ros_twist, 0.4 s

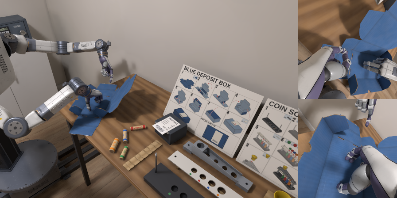R 601 5 797, 1 0 -100, 37 93 1, 66, tips 15 6 124, 24 87 125, 7 88 125, -10 40 66, -21 39 60. L 616 197 885, -33 -88 -34, -72 0 69, 0, tips 33 -78 94, 29 -110 121, 5 -40 64, -10 -38 59, -22 -38 55. Base. Camera 962 -979 1553, -3 81 -58, 100 4 0

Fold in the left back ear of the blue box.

right_twist: {linear: {x: 0.000, y: 0.000, z: 0.000}, angular: {x: 0.00, y: 0.00, z: 0.00}}
right_gripper: {position: 0.069}
right_thumb: {thumb_x: 0.000, thumb_y: 0.000, thumb_z: 0.000}
right_index: {index_x: 0.000, index_y: 0.000, index_z: 0.000}
right_middle: {middle_x: 0.000, middle_y: 0.000, middle_z: 0.000}
right_ring: {ring_x: 0.000, ring_y: 0.000, ring_z: 0.000}
right_little: {little_x: 0.000, little_y: 0.000, little_z: 0.000}
left_twist: {linear: {x: 0.113, y: -0.010, z: -0.037}, angular: {x: -0.14, y: 0.62, z: 0.41}}
left_gripper: {position: 0.000}
left_thumb: {thumb_x: 0.000, thumb_y: 0.000, thumb_z: 0.000}
left_index: {index_x: 0.000, index_y: 0.000, index_z: 0.000}
left_middle: {middle_x: 0.000, middle_y: 0.000, middle_z: 0.000}
left_ring: {ring_x: 0.000, ring_y: 0.000, ring_z: 0.000}
left_little: {little_x: 0.000, little_y: 0.000, little_z: 0.000}
cmd_vel: {linear: {x: 0.000, y: 0.000}, angular: {z: 0.000}}
